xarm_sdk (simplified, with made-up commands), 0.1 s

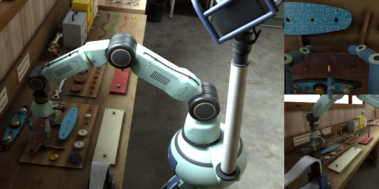R 600 -91 42, 0 0 -100, 64 77 0, 87, tips 0 -50 147, 42 23 147, -49 27 147. Base. Camera 379 1095 1090, -12 -80 -59, -99 9 8
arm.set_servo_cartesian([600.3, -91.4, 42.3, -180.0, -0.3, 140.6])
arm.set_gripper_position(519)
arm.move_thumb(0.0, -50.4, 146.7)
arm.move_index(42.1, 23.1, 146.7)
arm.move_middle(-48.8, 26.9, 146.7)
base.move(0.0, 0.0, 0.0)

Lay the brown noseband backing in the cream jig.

arm.set_servo_cartesian([586.4, -91.1, 74.3, -180.0, -0.3, 140.6])
arm.set_gripper_position(429)
arm.move_thumb(0.0, -42.3, 146.4)
arm.move_index(26.0, 20.6, 144.6)
arm.move_middle(-28.9, 16.6, 144.6)
base.move(0.0, 0.2, 0.0)
